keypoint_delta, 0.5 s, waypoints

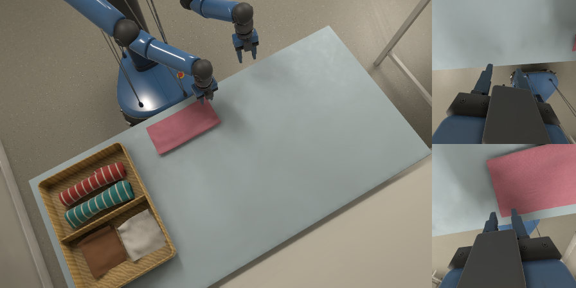R -97 1251 612, -2 100 -1, -88 -2 -48, 32. L 77 1206 777, 10 98 -18, -97 6 -24, 49. Base. Camera 1318, -4 95 31, 100 4 0

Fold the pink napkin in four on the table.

R500500500501499501501499500 L500499500500500501500500500 B521500500
